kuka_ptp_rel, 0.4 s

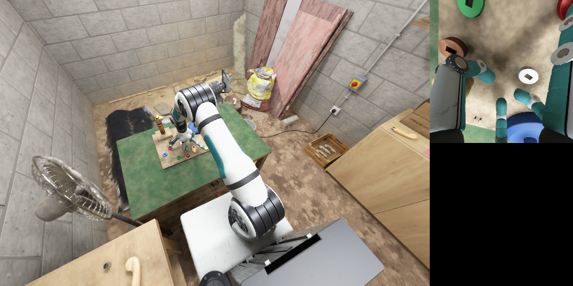R joints -7 59 84 -7 39 43, 651 57 26, -2 -8 -100, 86 -51 2, 40, tips 0 -28 133, 113 -37 129, 17 23 133, -16 22 133, -112 -37 129. Torso joints 778. Base. Camera 10 156 894, 53 -25 -81, -42 -91 0

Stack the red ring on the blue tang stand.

PTP_REL {A1 -2.35, A2 -3.49, A3 0.23, A4 1.77, A5 2.16, A6 -6.80}
SET_index({index_x -1.7, index_y 1.7, index_z 1.8})
